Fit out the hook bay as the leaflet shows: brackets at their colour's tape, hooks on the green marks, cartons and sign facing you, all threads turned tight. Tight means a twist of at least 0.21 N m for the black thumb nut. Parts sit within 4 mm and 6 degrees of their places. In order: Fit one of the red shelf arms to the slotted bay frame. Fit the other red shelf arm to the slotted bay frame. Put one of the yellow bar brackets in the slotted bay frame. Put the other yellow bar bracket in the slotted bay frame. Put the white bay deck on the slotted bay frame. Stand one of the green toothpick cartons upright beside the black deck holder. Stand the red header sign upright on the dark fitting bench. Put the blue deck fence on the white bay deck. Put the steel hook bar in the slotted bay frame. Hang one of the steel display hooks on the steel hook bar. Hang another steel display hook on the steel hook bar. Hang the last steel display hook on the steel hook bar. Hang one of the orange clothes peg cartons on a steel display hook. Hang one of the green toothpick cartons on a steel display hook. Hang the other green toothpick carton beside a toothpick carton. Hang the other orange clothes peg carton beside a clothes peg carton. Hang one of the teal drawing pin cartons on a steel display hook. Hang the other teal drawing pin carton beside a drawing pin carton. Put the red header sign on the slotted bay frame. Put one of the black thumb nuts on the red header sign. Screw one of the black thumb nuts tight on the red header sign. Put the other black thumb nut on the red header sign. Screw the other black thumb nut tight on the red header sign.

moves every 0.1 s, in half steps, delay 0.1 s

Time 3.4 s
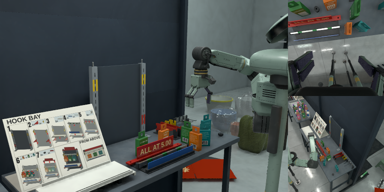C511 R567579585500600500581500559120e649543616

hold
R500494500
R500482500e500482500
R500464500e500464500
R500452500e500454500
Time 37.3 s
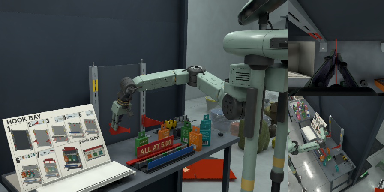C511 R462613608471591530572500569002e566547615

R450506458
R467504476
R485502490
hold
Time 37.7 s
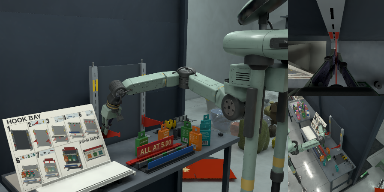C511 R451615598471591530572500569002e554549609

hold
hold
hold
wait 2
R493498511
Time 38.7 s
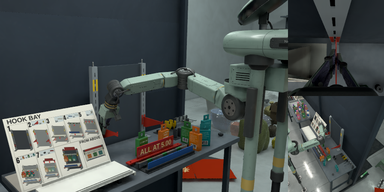C511 R449615601471591530572500569002e552550609

R489498495
R489500506
R492500513
R495506511
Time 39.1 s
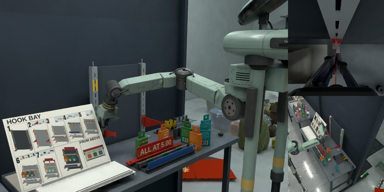C511 R447615601471591530573500569002e551550608

R501512504
R500516502
R500514500
R500508500
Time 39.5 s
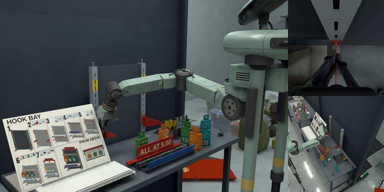C511 R446617602471591530572500569002e551552608

hold
hold
R500506502500500498514
hold
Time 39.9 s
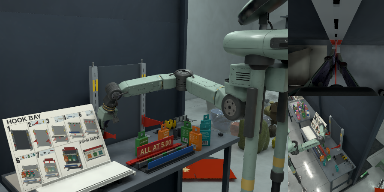C511 R446618602471591530572500569003e551552608

hold
hold
hold
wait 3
R509472491
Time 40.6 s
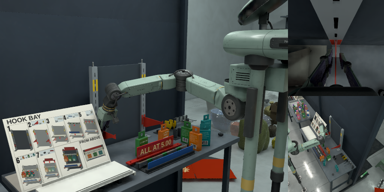C511 R446619603471591530572500569020e550552608

R520442481
R531418478e525460505
R541416487
R558426510500500500500
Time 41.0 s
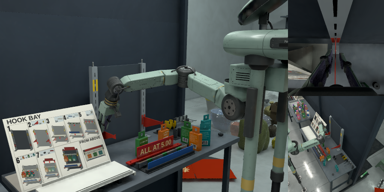C511 R450608599471591530572500569020e554546609

R575442536502500502500
R588458555
R589472565502502502500
R588484571
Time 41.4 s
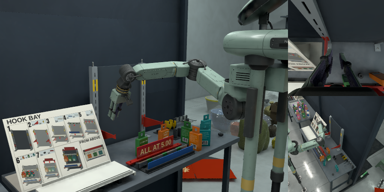C511 R465595605470590531572500569020e570539614

R587494575502500502500
R583502576502500502500
R585506579504500501500
R581510576504500503500
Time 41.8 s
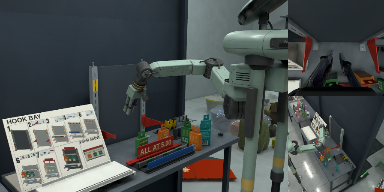C511 R484593621468589533572500569020e592538618

R583514578e595522502
R581518576503502504500e591530498
R578520574504502503500
R583524576504500503500
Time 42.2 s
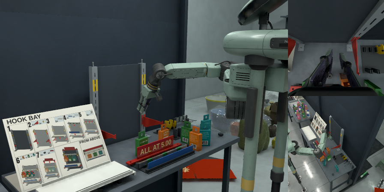C511 R501596637466587536572500569020e612542618

R580526574504500503500
R578530572504500503500
R578534570
R582538574504502501500
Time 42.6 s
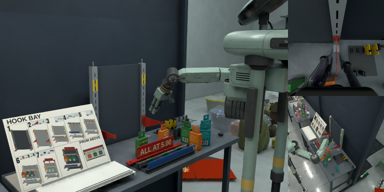C511 R518601653463585538572500569020e630549615

R578538570504502503500
R574540569
R572544569502500502500
R568550570502500502500e532544486
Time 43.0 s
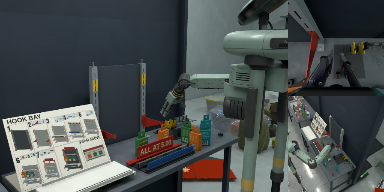C511 R535610669462583540573500569020e642556611

R559552567502500502500e525546489
R541548553502500502500e512538496
R519536534e502526500
R504518516
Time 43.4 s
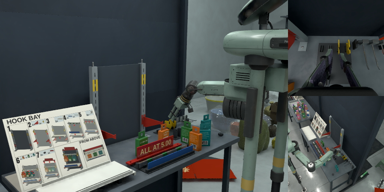C511 R547620682461582541573500569020e648565608

R501508504
hold
hold
hold
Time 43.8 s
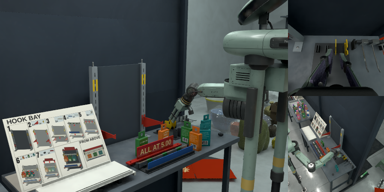C511 R548623685461582542573500569020e647567609

R491516509500502500500
R484532516
R480540519
R480538519
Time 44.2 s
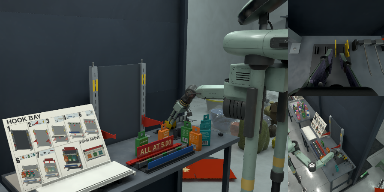C511 R546628687461582542573500568020e645568610

R484534516
R488526514
R493512507
hold
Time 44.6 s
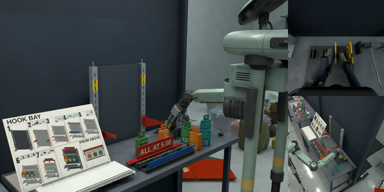C511 R543634690461582542573500568020e640572612

hold
R500500500500500500480
hold
hold
hold
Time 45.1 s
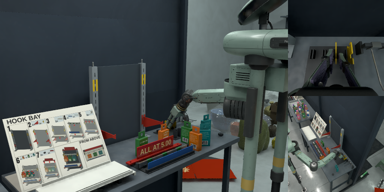C511 R543634690461582542573500568015e640573613

hold
hold
hold
hold
R500474500
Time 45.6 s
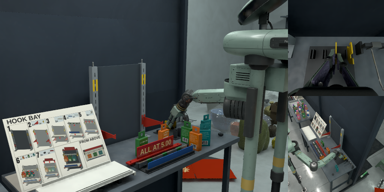C511 R543634690461582542573500568002e640573613

R498444498
R488418487
R479406477
R468404468500502500500
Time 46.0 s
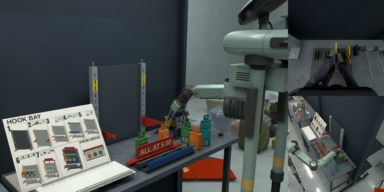C511 R542624689461582542573500568002e640567613

R461406461
R458410457
R458412459
R456412457e474456503
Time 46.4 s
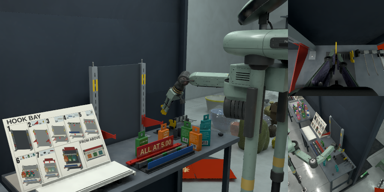C511 R534604681462582543574500567002e638555613

R456412457
R454412456
R456412455500502500500
R456410455
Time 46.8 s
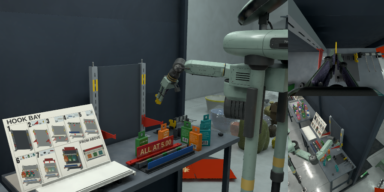C511 R526587673461582542574500567002e632544613

R458414457
R456416459e459482508
R459418463e455490510
R466440474e461496509
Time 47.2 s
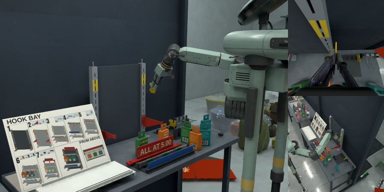C511 R515565662462582543574500567002e624535613

R476460483e469506510
R487480492e481510509
hold
hold
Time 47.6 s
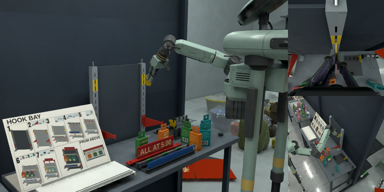C511 R510556658462582543574500567002e617536615

hold
hold
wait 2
R489500510500500502500
R478500517498498502500
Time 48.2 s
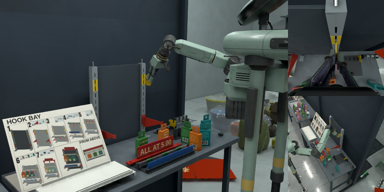C511 R510556658462582543574500567002e617536615

R482502515
R493500509
R501500510
R504500514
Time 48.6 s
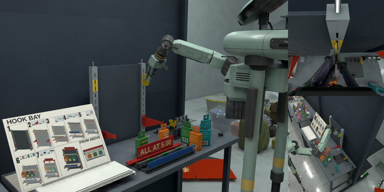C511 R507556660461582541574501568002e614536616

R496500517
R486504514
R489510508
R496512503
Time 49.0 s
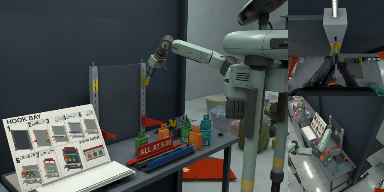C511 R506556662461582541573501568002e613537616

R497518504
R499518504
R499512504
hold
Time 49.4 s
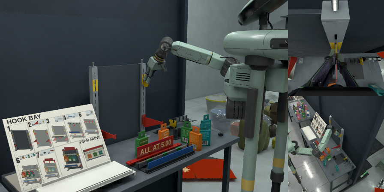C511 R506559663461582542574501567002e613538617

R496508503
hold
R496508503500500500514
hold
hold
